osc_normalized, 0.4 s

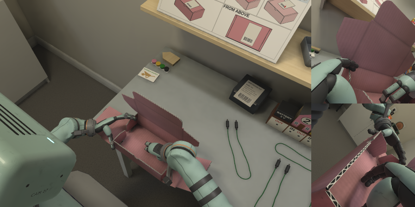R 386 -40 815, 16 1 -99, 0 100 1, 58, tips 11 4 104, 16 75 105, 3 75 105. L 370 91 860, 6 -97 -24, -98 -1 -22, 81, tips 11 26 94, 18 -104 95, 7 -105 96. Base. Camera 118 -226 1653, 45 32 -83, 59 -81 0

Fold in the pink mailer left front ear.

[-0.002, -0.001, 0.011, 0.000, 0.000, 0.000, -0.46, 0.000, 0.000, 0.000, 0.000, 0.000, 0.000, 0.000, 0.008, 0.000, 0.008, -0.002, 0.010, -0.008, 0.023, 0.010, -1.00, 0.007, 0.001, -0.001, 0.000, 0.000, 0.000, -0.012, -0.002, 0.000, 0.000, 0.000, 0.000]
